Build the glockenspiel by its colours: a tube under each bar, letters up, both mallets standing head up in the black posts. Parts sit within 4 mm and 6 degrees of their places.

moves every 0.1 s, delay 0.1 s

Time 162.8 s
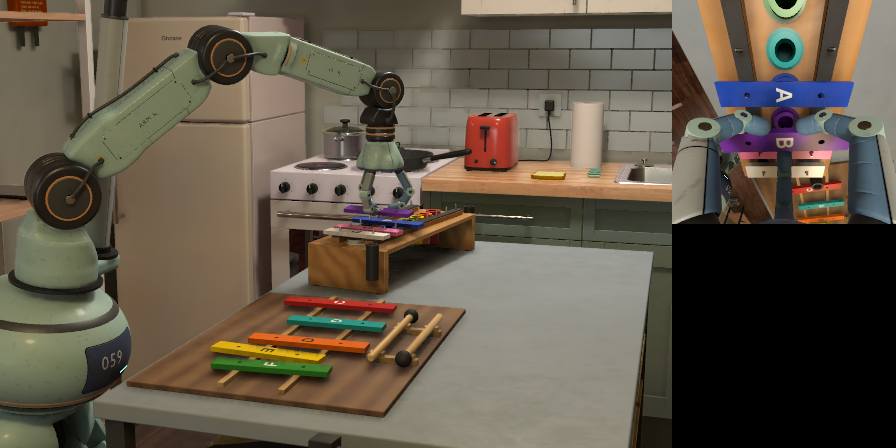C510 R518580748499600500550500414035t500475632i522510631m476515633e443499709

R500501499497501501500
R500503498495502503500i495501498m508494496
R500506499494502505500
R500508500494501505500
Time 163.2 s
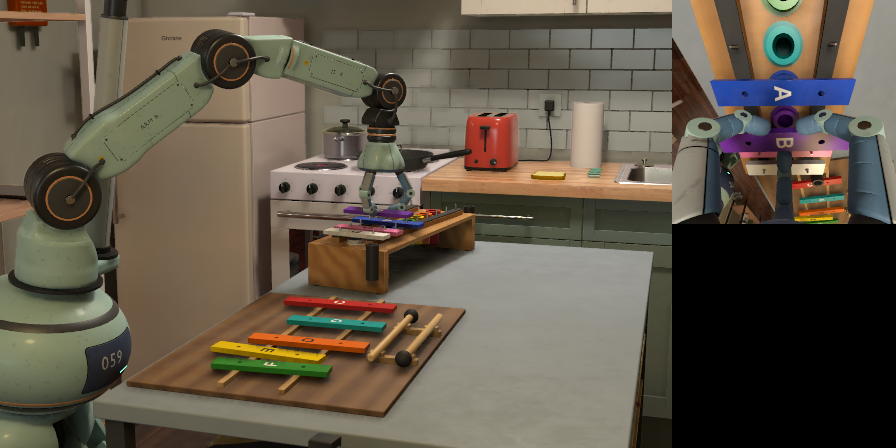C510 R517581747495600494549497413035t500475632i521510631m475514633e445503711

R500509500495501503500
R500508500
R500507500
R500506499
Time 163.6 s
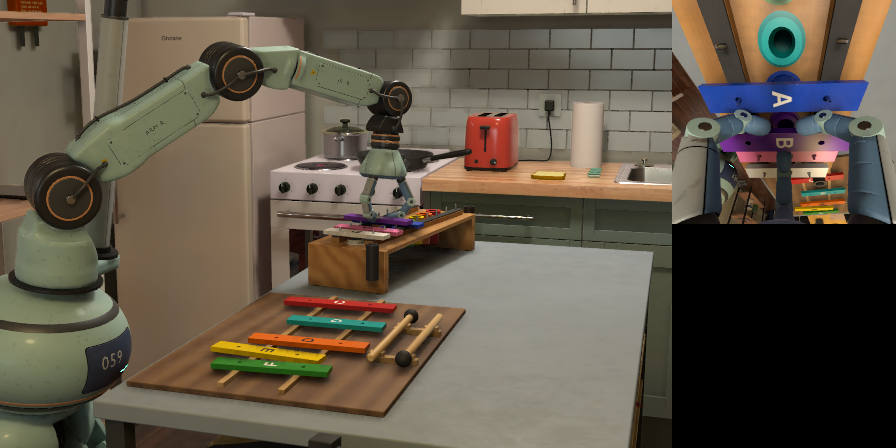C510 R517585747492599490548495412035t500475632i521510631m475514633e448507713

R500504499
R500502500
R500500500
hold
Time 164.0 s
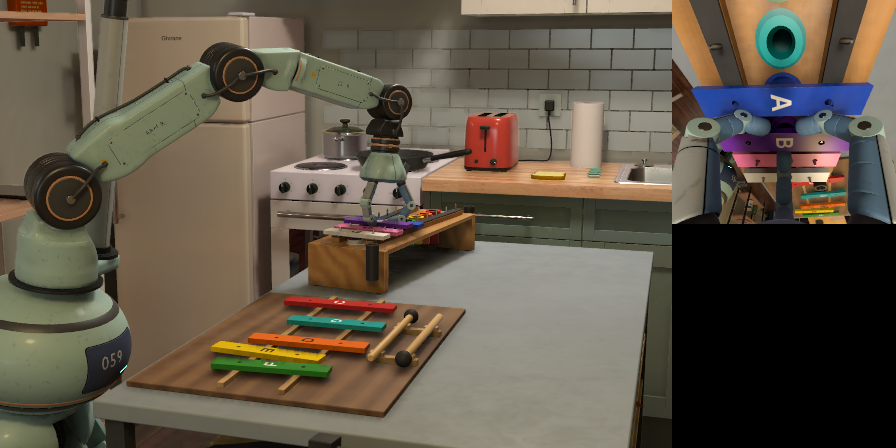C510 R518586747492599490548495412035t500475632i521510631m475514633e448507713

hold
Rt500503498i496502499m508494496
R500500500t500502499i497501499m506495497
Rt500501500i499500500m502498499
Rt500499500i501500500m499501500
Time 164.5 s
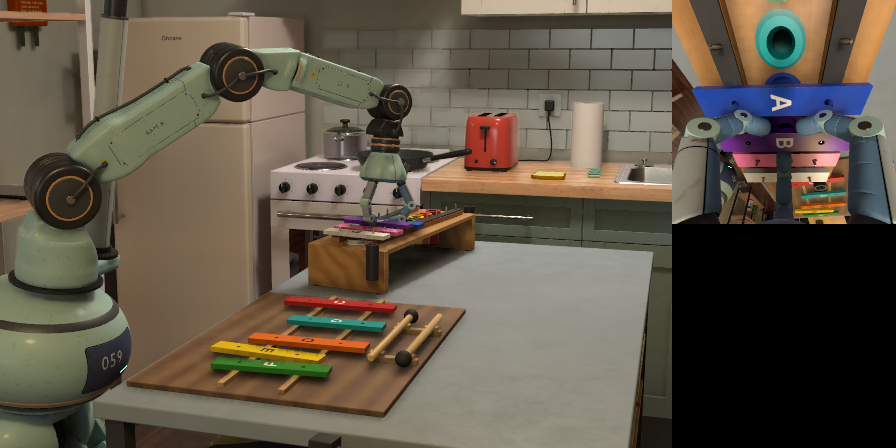C510 R518586747492599490548495412036t500475632i521510631m475514633e448507713

Rt500496500i503502500m497502500
Rt500495500i504503500
hold
Rt500497500
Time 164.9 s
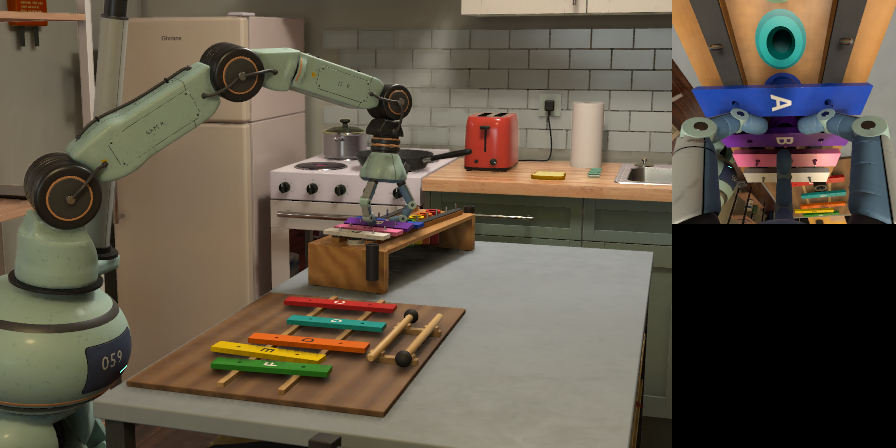C510 R518586747492599490548495412043t500471632i525512631m472516633e448507713

hold
R500498500t500496503i504503504m497502503
R500489500t500494504i505504505
R499480496501502500500t500496503i506505505
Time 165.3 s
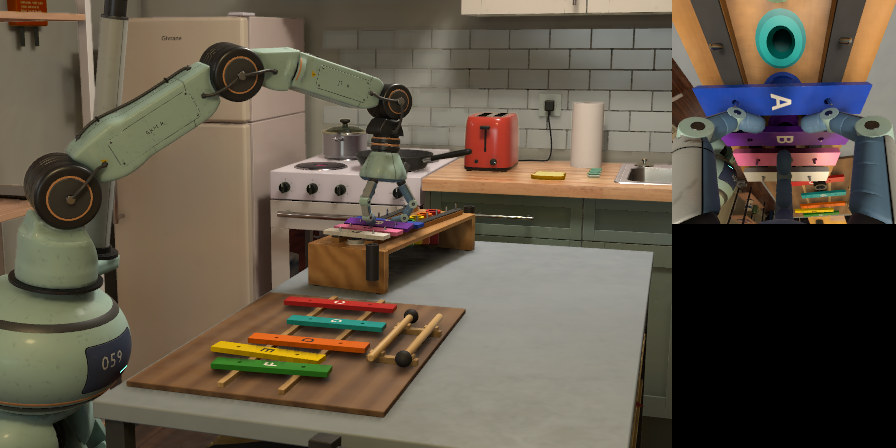C510 R518584747492599490548495412050t500467634i528515634m470517635e447506713

R495479480502506500500i503503503
R491482462502511499500i501501501
R489491451502513499500t500501500i499500500
R489499447502514499500t500500501i499500499
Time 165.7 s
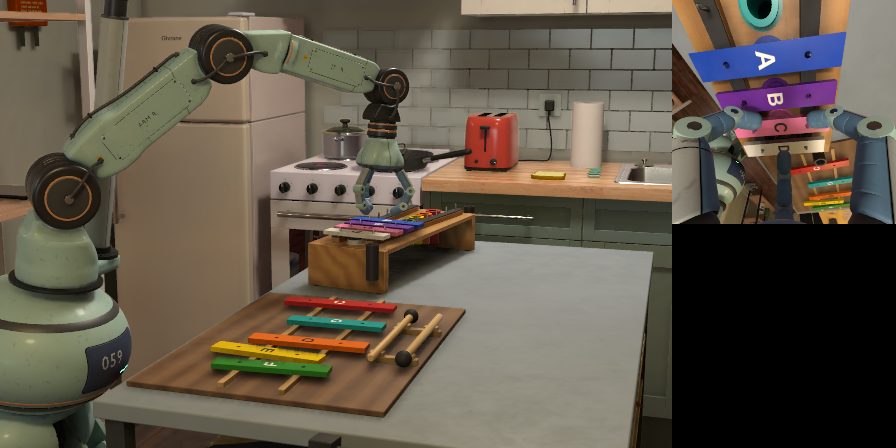C510 R514577733493600494535497406054t500466635i531518637m469518636e442495703

R489505447502514499500
R488507446502514499500
R488509447502514499500
R488512447502514498500
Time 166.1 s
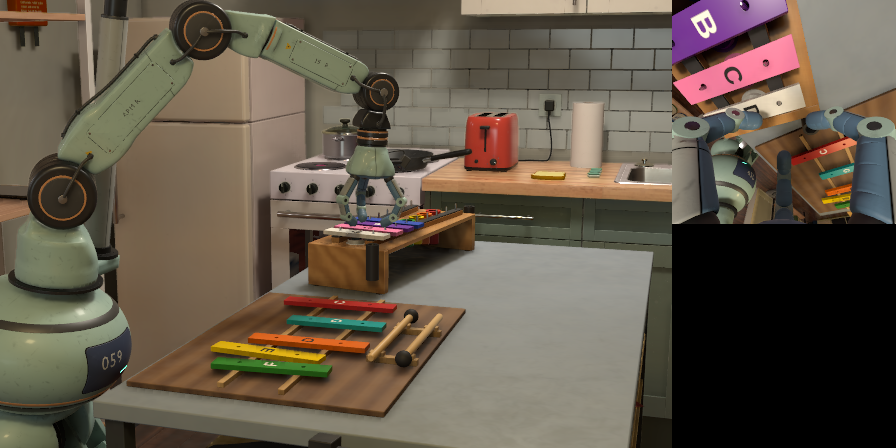C510 R509580710494600499514500401054t500465636i530517636m469518636e435486690

R488514448501514498500
R488514449501514498500
R488516449501514498500
R489518450501513498500
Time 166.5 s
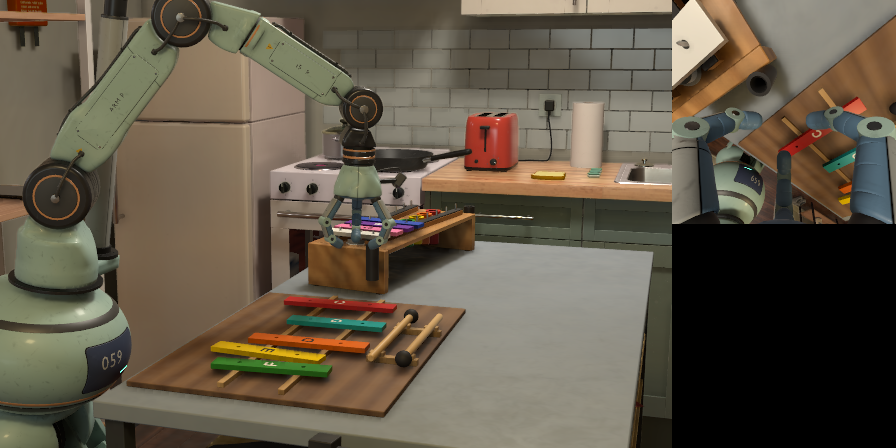C510 R503587688497600503493503400054t500465636i530518636m469518636e430481681

R489522452501513498500
R490525455501513498500
R492524467501511498500
R495520480500508499500
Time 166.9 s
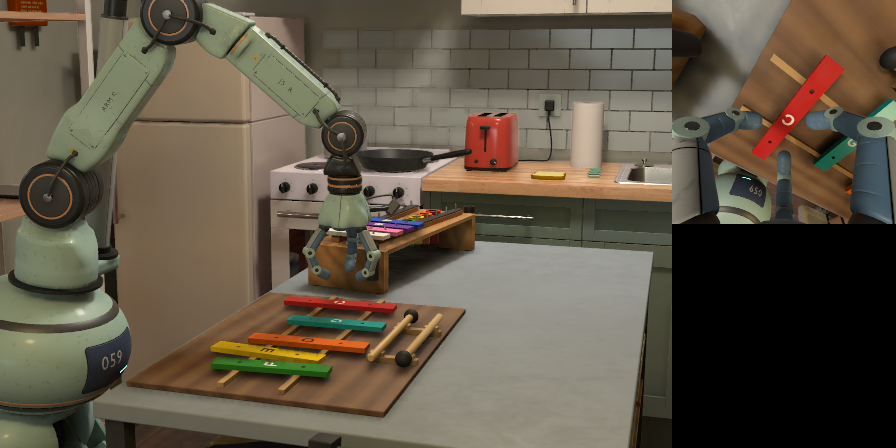C510 R499597670501600505475506403054t500465636i530518636m469518636e430482673

R498512491
R500505498
hold
hold
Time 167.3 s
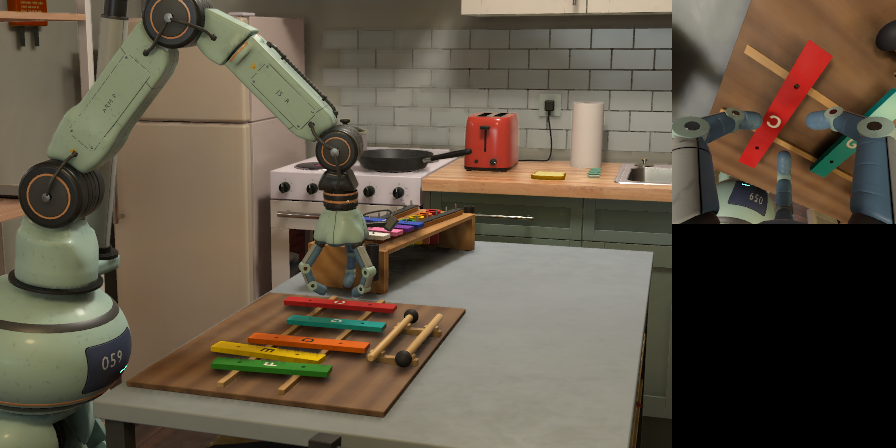C510 R498600667501600505471505404054t500465636i530518636m469518636e431483672

hold
R500507501500501500500
R500515502
R501516502
R500514501
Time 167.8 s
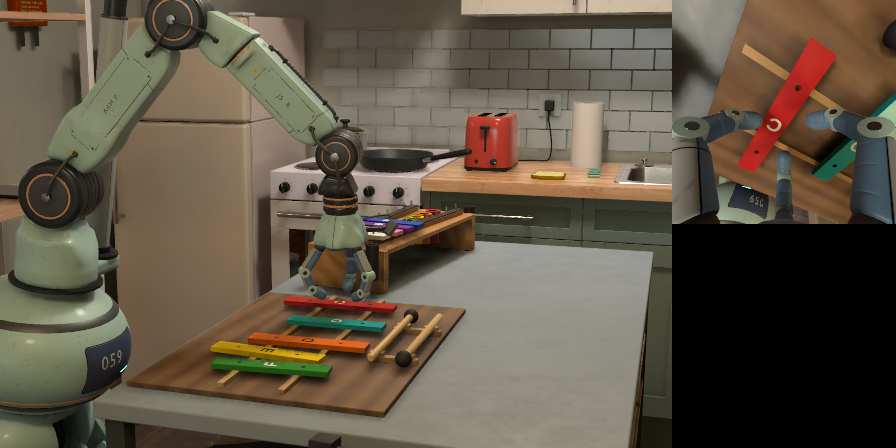C510 R498604668501600505470505405054t500465636i530518636m469518636e433485672

R500511501
R500510501
R500506500
hold
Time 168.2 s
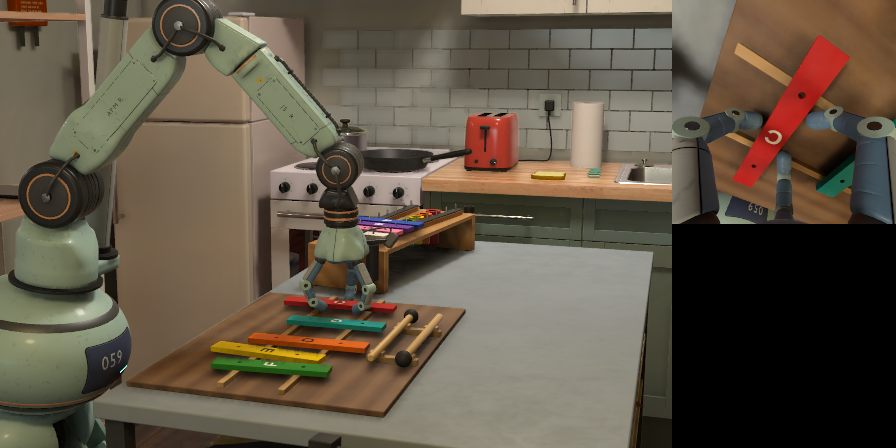C510 R498608668501600505471505405053t500465636i530518636m471517635e435486672

R500502500t500511496i490494496m509494497
Rt500502499i497498499m502498499
Rt500503499i495497498m505497498
Rt500501499i497498499m503498498
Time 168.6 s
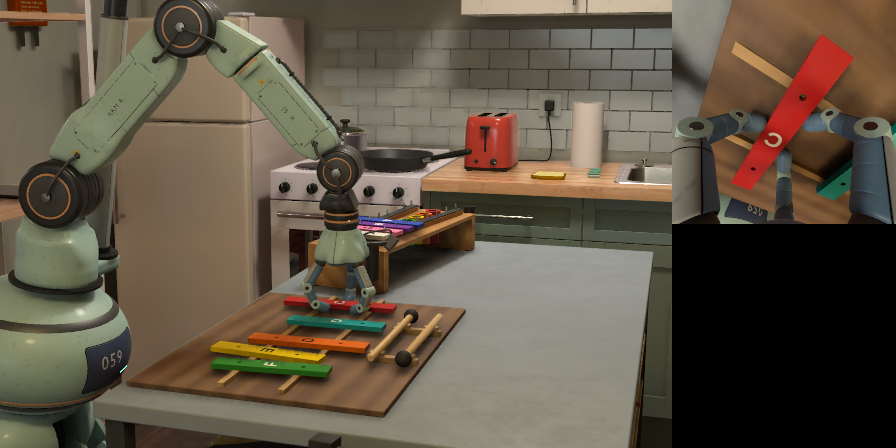C510 R498609668501600505471505405043t500470635i525515634m475515634e436487672

Rt500504497i494496495m506496495
Rt500505495
Rt500505496m504497497
Rt500508497i495496499m505496499
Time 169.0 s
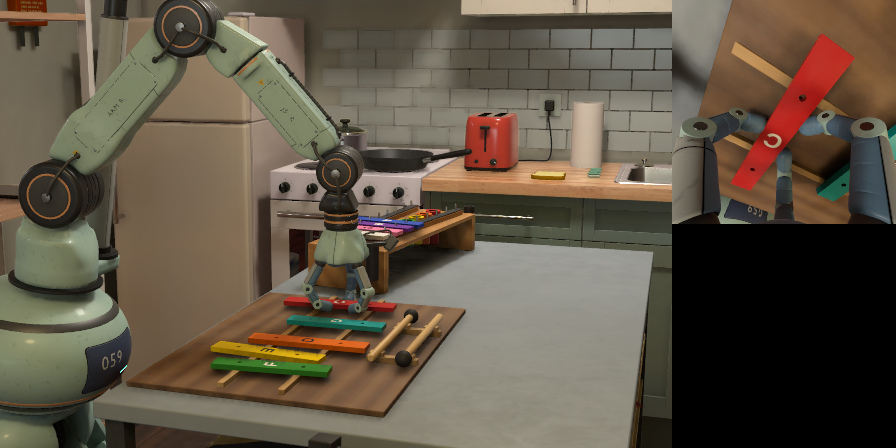C510 R498609668501600505471505405037t500471633i521513631m479513630e436487672

hold
R500497500i497496500
R500493500
R500491500
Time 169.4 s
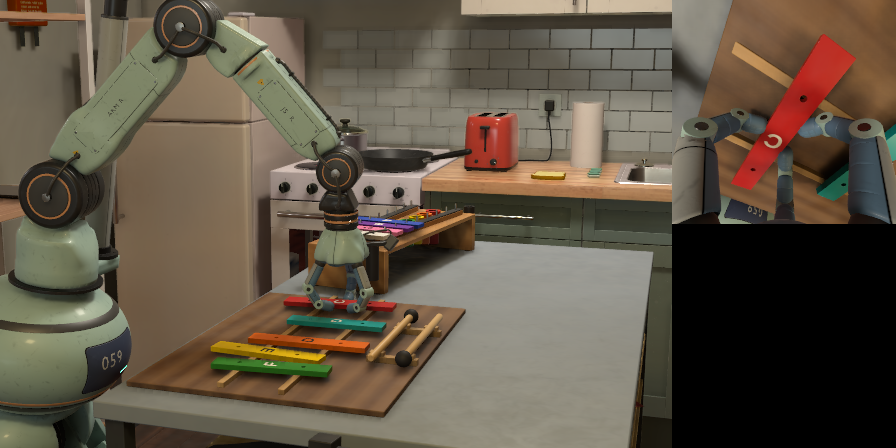C510 R498608668501600505471505405034t500472633i520513632m481513631e435486672

R500490500500497500500i496496497m504496498
R500487501499493500500
R501483502499487500500
R502480504500483500500
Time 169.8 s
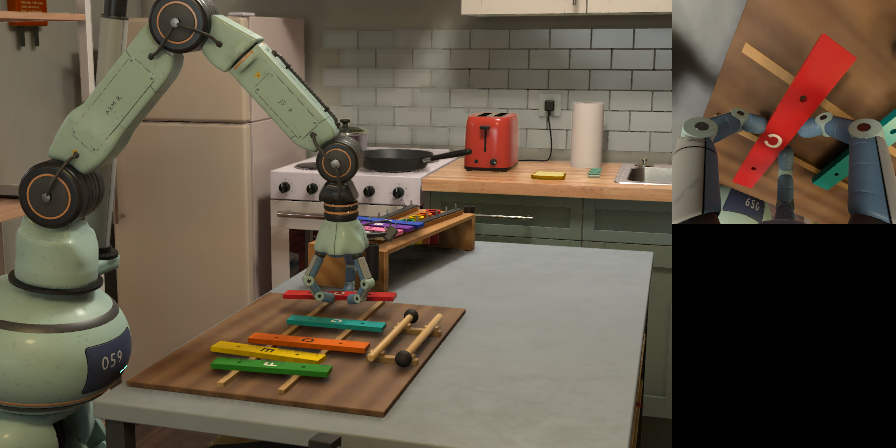C510 R498603668501600504478504403033t500472633i519513631m482513631e432484673

R502480506500482500500
R503480508500482501500
R504481510500482501500
R505483512500481500500
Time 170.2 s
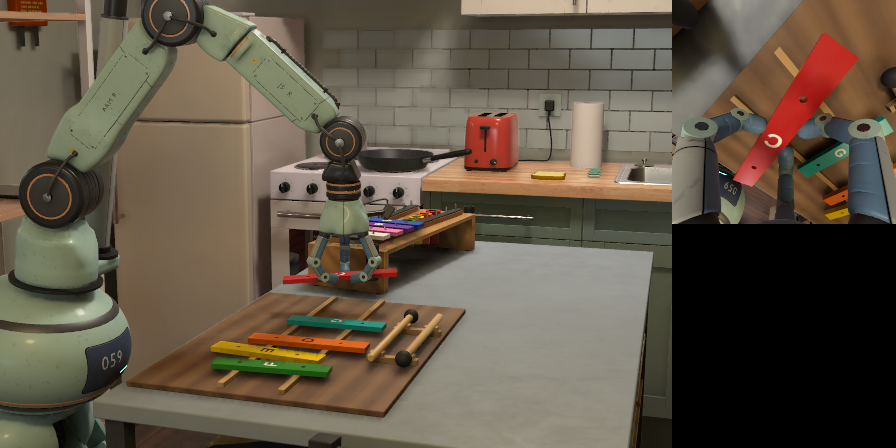C510 R500594671500600504505504400033t500472633i519513631m482513631e430482674

R505485514500481500500
R506486516499482500500
R506487517499482500500
R507488517500482500500
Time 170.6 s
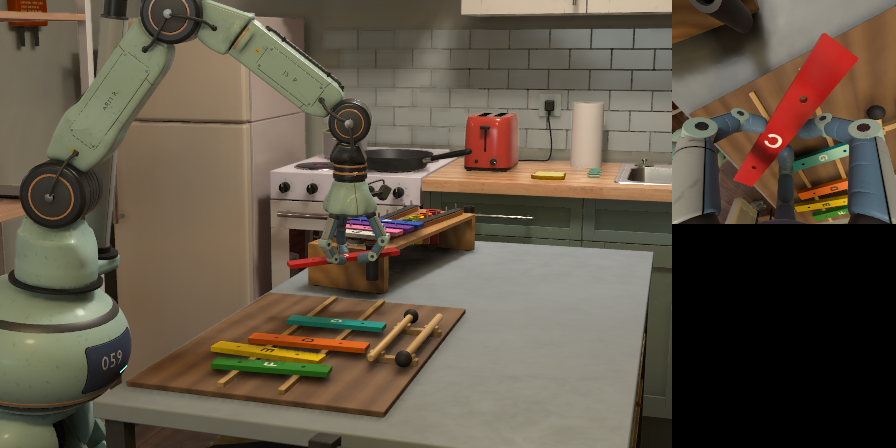C510 R502588678499600503533503406033t500472633i519513631m482513631e429481677

R507490518500482500500
R507491519500481500500
R507492519500481500500
R507493519500482500500
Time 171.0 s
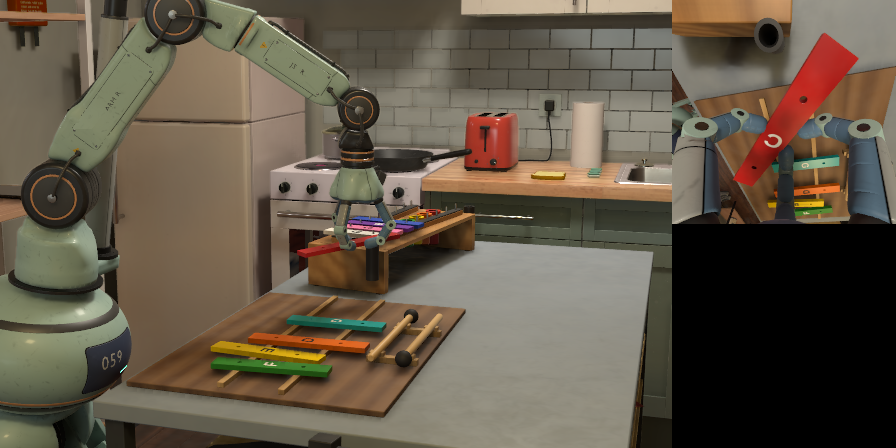C510 R505584685498600502558503419033t500472633i519513631m482513631e430482680

R508494519500482500500
R508495520500481500500
R508495520500481500500
R507495520500482500500
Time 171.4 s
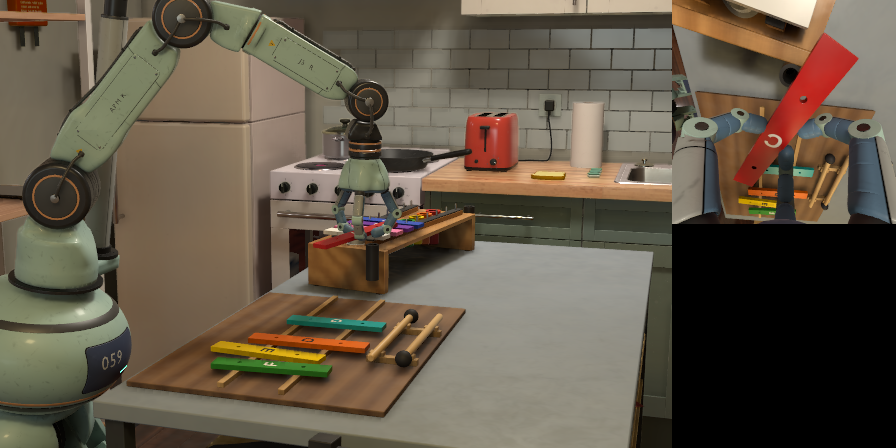C510 R509581694498600501578502438033t500472633i519513631m482513631e432483684

R507496520500482500500
R508496521500481500500
R508497521500481500500
R508498520500482499500
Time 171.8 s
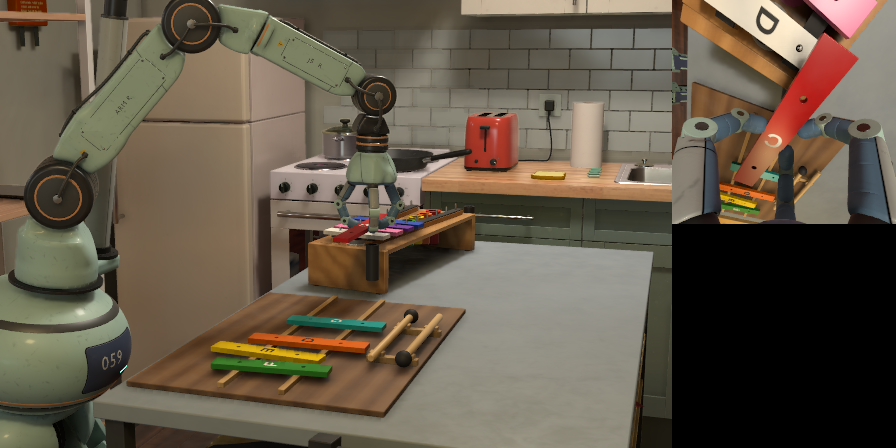C510 R512579703497600500593502462033t500472633i518513631m482513631e435486688

R507498520500482499500
R507498520500481500500
R508499520500481500500
R508499520501482500500
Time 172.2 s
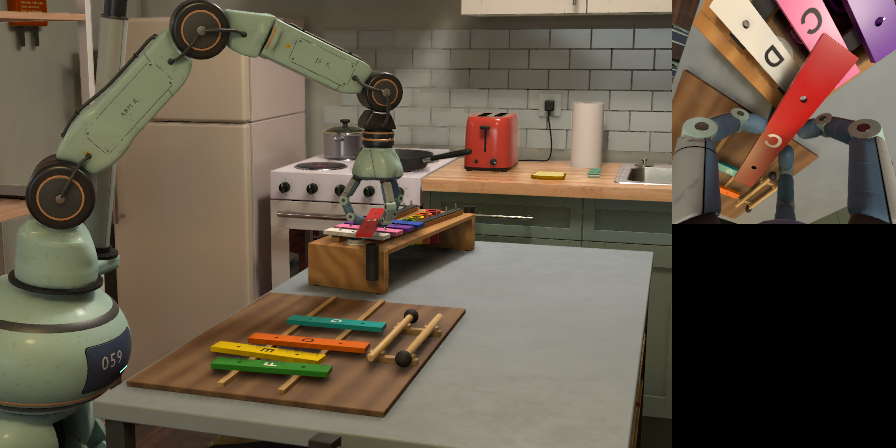C510 R515579711498600499599502489033t500472633i518513631m482513631e438489692

R507499521501482500500
R508499520500482499500
R508500520500481499500
R507500521500481500500
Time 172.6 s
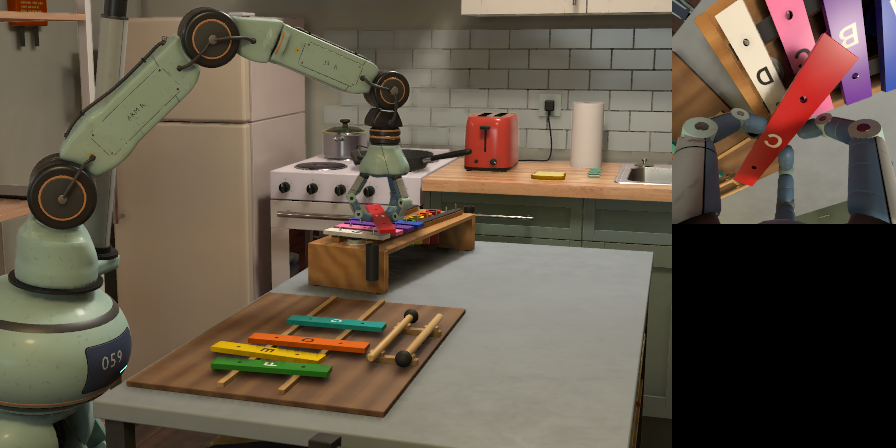C510 R519578720499600499599501517033t500472633i518513631m482513631e441492696

R508500521500481500500
R508500521500481500500
R507501520500482500500
R507501520500482499500
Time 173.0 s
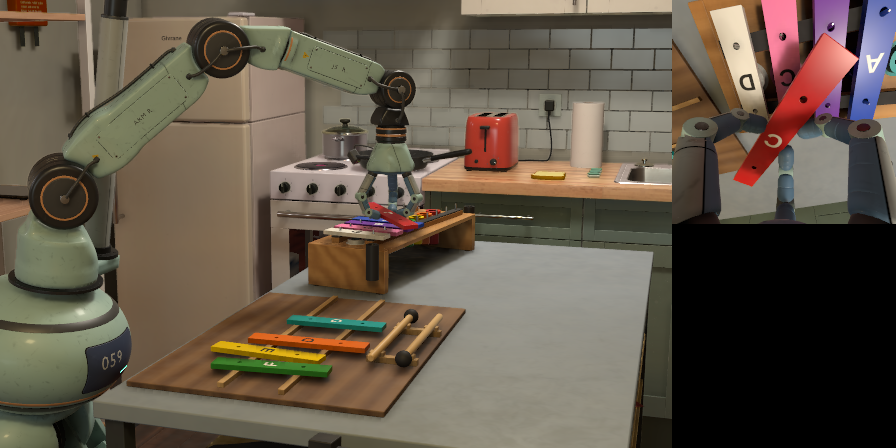C510 R523578729499600499590502544033t500472633i518513631m482513631e445498701

R508502520501482499500
R508502520501482500500
R507501520500481500500
R507502519500481499500
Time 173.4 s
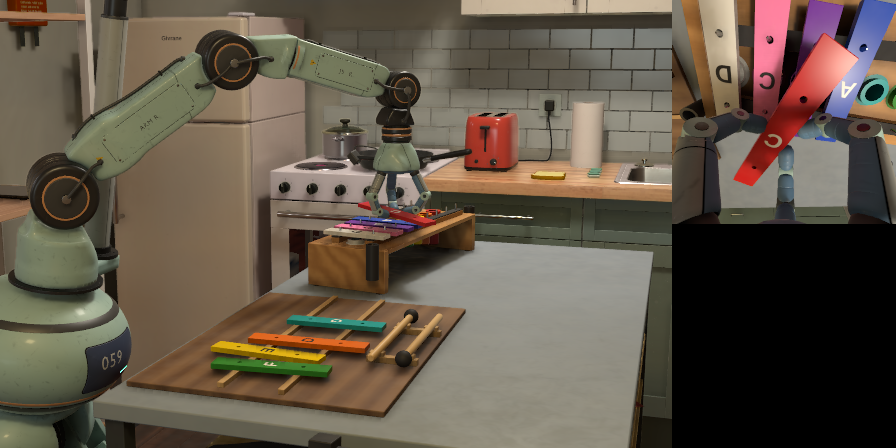C510 R526579738499600499574501568033t500472633i518513631m482513631e448504706

R507502519500482500500
R506502518500484500500
R505502513500488500500
R503501508501492499500
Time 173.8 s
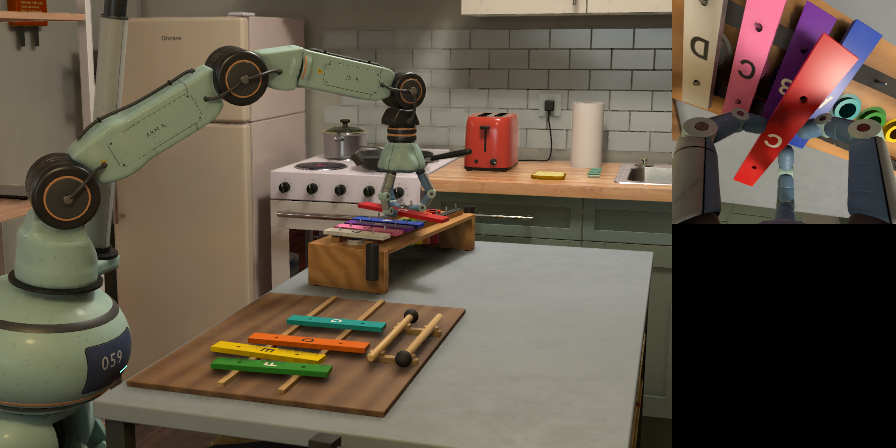C510 R529580746500600499553501585033t500472633i518513631m482513631e451510711

R501500503
R500499500500500500500
hold
hold
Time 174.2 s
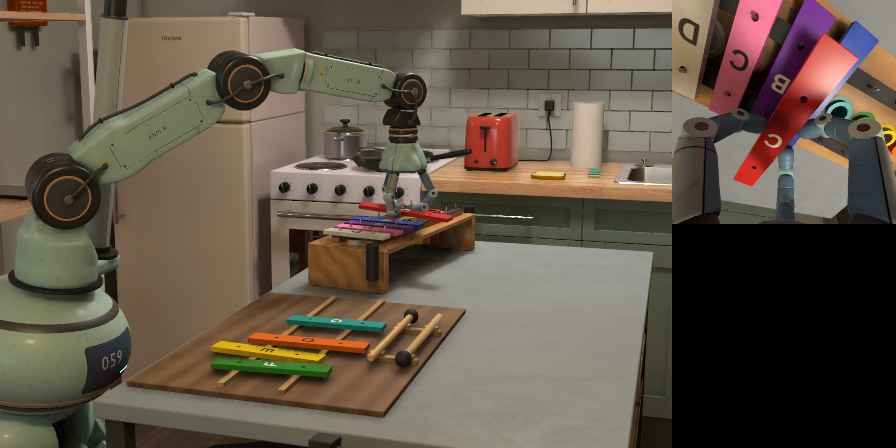C510 R530580747500600500550500586033t500472633i518513631m482513631e451511711

B500501500
B500504500
B500509500
B500514500
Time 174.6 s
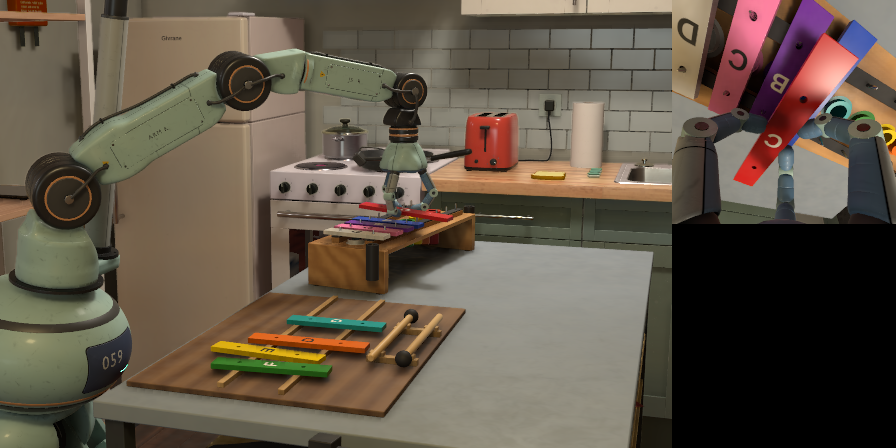C510 R530580748500600500550500586033t500472633i518513631m482513631e452511713

B500518500
B500522500
B500526501
B500530501
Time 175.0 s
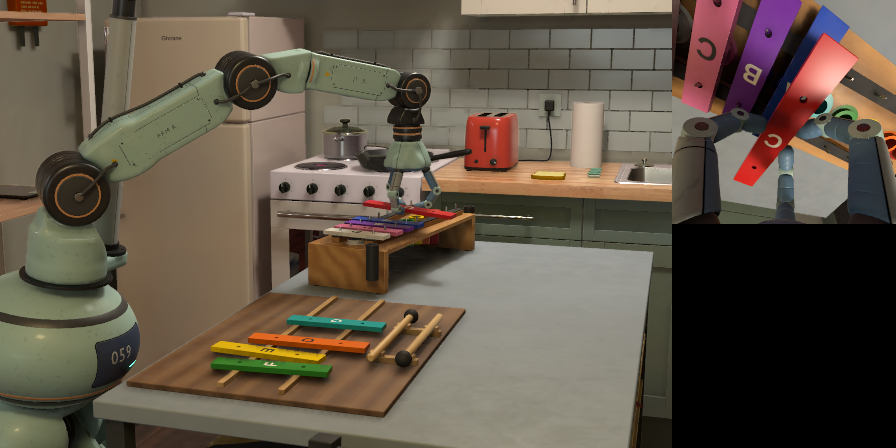C510 R533580757500600500550500586033t500472633i518513631m482513631e455511722

B500532500
B500534500
B499536500
B499537501
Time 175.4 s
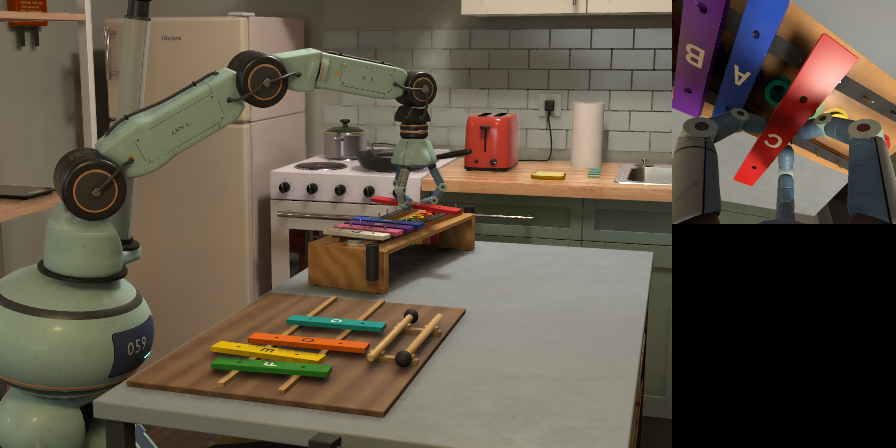C510 R538580771500600500550500586033t500472633i518513631m482513631e459511736

B500538501
B500538501
B500536500
B500535500
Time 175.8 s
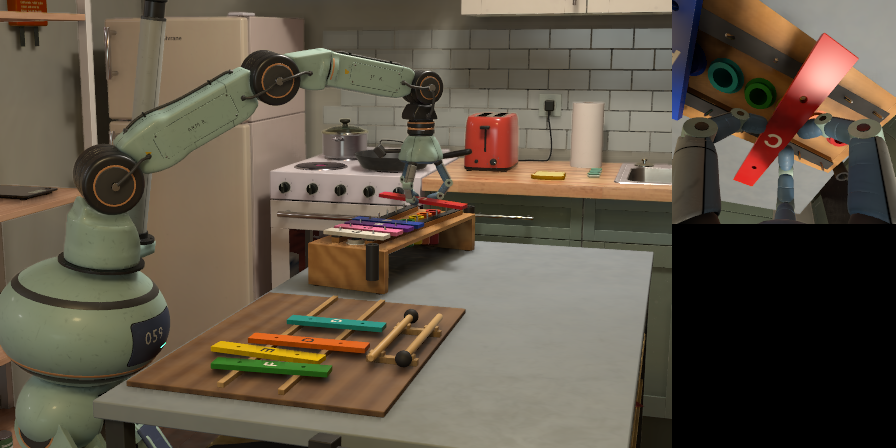C510 R543581788500600499550500587033t500472633i518513631m482513631e464511751

B500533500
B500531500
B500528500
B500525501
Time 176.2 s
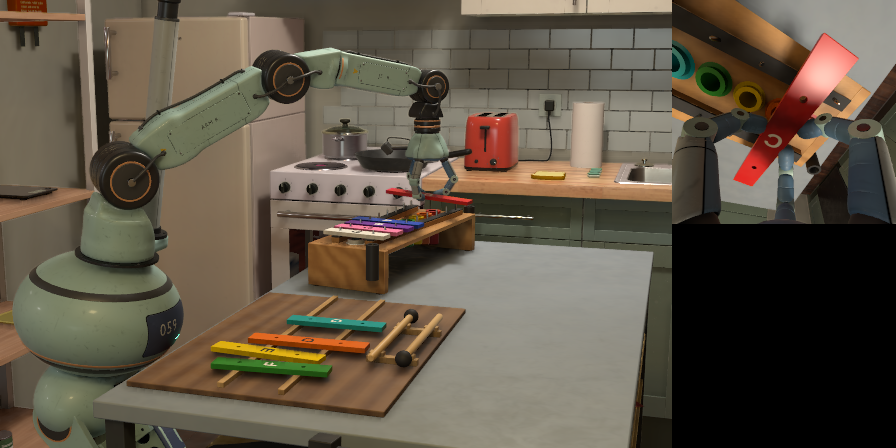C510 R547580801500600500550500587033t500472633i518513631m482513631e469511764

B500521501
B500517500
B500513500
B500508500
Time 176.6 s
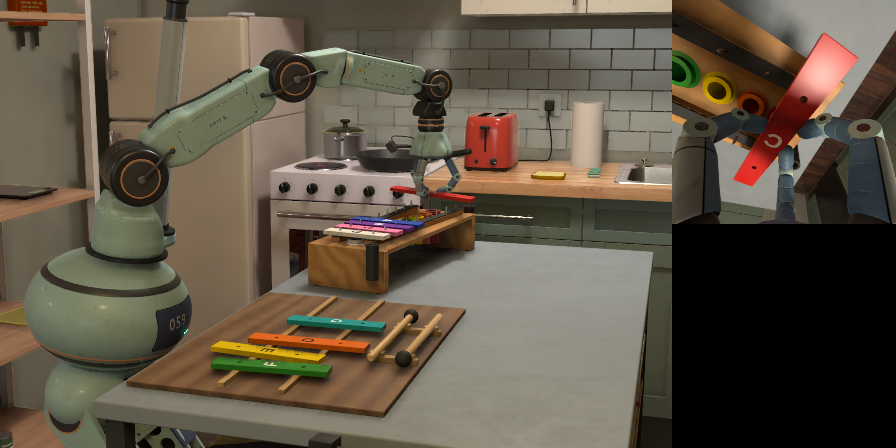C510 R549580808500600499550500587033t500472633i518513631m482513631e471511772

hold
hold
hold
hold
